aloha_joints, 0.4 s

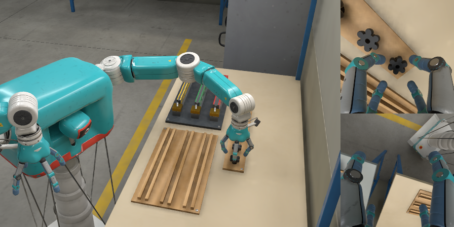R joints 115 81 -76 109 123 -105 -34, 375 -294 1144, 0 -1 -100, 0 100 -1, 126, tips 0 -73 123, 72 0 123, 0 72 123, -72 0 123. L joints 91 54 -90 55 -74 83 44, 601 367 922, -1 -1 -100, 90 44 -1, 58, tips 0 35 123, 35 0 123, 0 -36 123, -36 0 123. Torso joints 385. Base. Camera 1140 -657 1871, -53 63 -56, 77 64 0
[1.592, 0.944, -1.569, 0.965, -1.286, 1.456, 0.766, 0.46, 0.000, 0.035, 0.123, 0.035, 0.000, 0.123, 0.000, -0.036, 0.123, -0.036, 0.000, 0.123, 2.002, 1.416, -1.323, 1.895, 2.143, -1.824, -0.590, 1.00, 0.000, -0.073, 0.123, 0.072, 0.000, 0.123, 0.000, 0.072, 0.123, -0.072, 0.000, 0.123, 0.385, 0.000, 0.000, 0.000]

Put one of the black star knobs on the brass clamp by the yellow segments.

[1.584, 0.946, -1.570, 0.982, -1.292, 1.437, 0.777, 0.39, 0.000, 0.030, 0.123, 0.030, 0.000, 0.123, 0.000, -0.031, 0.123, -0.032, 0.000, 0.123, 2.002, 1.416, -1.323, 1.895, 2.143, -1.824, -0.590, 1.00, 0.000, -0.073, 0.123, 0.072, 0.000, 0.123, 0.000, 0.072, 0.123, -0.072, 0.000, 0.123, 0.385, 0.000, 0.000, 0.000]
